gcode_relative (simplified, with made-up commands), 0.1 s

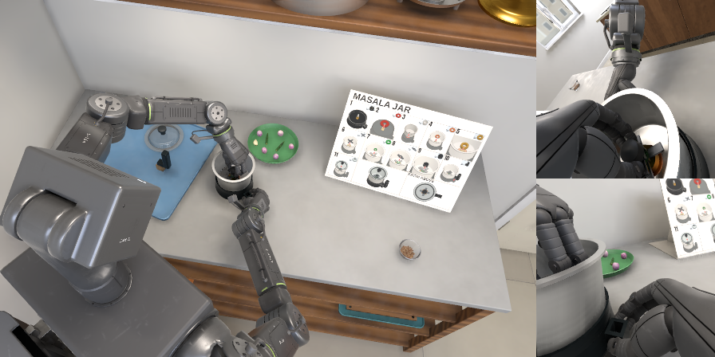R 525 131 24, 18 68 -71, 97 -25 0, 16, tips 13 24 104, 21 52 106, 5 53 106, -8 36 47, -18 35 43. L 541 207 82, 0 1 -100, 7 100 1, 21, tips 13 -21 104, 21 -55 106, 6 -54 106, -8 -35 47, -18 -35 43. Base. Camera 43 -269 1082, 45 31 -83, 62 -78 5

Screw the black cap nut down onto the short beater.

T1 G91 G1 X-0.3 Y0.3 Z0.2 A0.0 B0.0 C0.0 S1.2
T2 G91 G1 X0.5 Y0.5 Z-0.4 A0.2 B0.1 C10.1 S23.7
T2 M100 (index) -0.8 -1.2 0.2
T2 M100 (middle) 0.3 -2.0 0.3
